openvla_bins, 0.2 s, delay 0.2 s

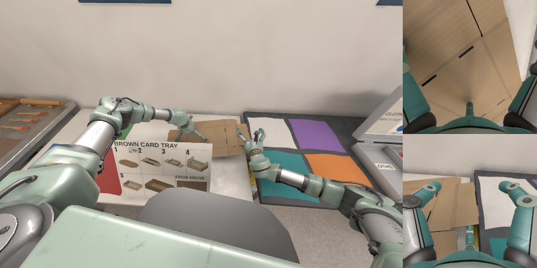R 263 7 745, 8 -55 83, 89 42 19, 116, tips 0 -66 147, 57 33 147, -57 33 147. L -63 -7 879, 20 33 92, -1 -94 34, 142, tips 0 109 127, 95 -55 129, -95 -55 129. Base. Head 12 50. Camera 1505, 0 -64 -77

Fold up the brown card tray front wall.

128 128 128 128 128 128 208 128 128 128 128 128 128 128 128 128 128 128 128 128 128 128 255 128 128 128 128 128 128 128 128 128 128 128 128 128 128
